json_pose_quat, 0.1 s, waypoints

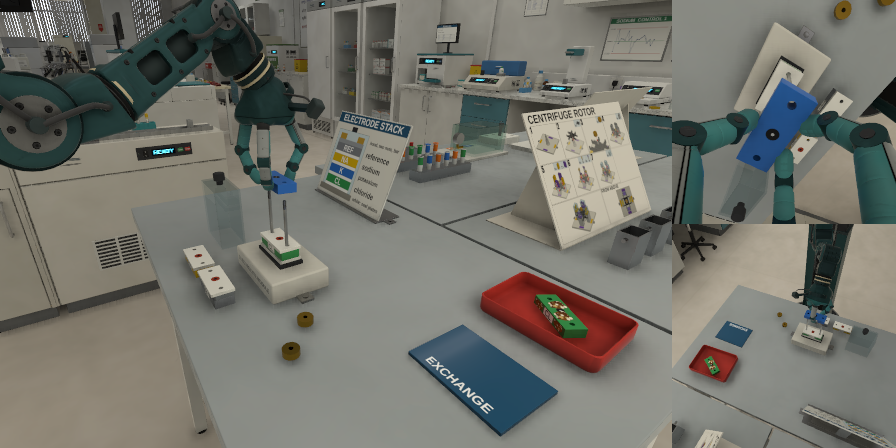R 529 184 191, -1 0 -100, -100 -7 1, 37, tips 0 -34 153, 20 12 150, -20 11 150. Base. Camera 328 -419 385, 44 80 -41, 88 -48 0
{"arm": {"position": [0.529, 0.184, 0.191], "rotation": [0.001, 0.731, -0.682, -0.004], "gripper": 0.037, "thumb": [0.000, -0.034, 0.153], "index": [0.020, 0.012, 0.150], "middle": [-0.020, 0.011, 0.150]}, "base": [0.000, 0.000, 0.000]}

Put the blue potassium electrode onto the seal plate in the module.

{"arm": {"position": [0.528, 0.185, 0.185], "rotation": [-0.002, 0.731, -0.683, -0.003], "gripper": 0.022, "thumb": [0.000, -0.018, 0.148], "index": [0.014, 0.003, 0.146], "middle": [-0.013, 0.003, 0.146]}}
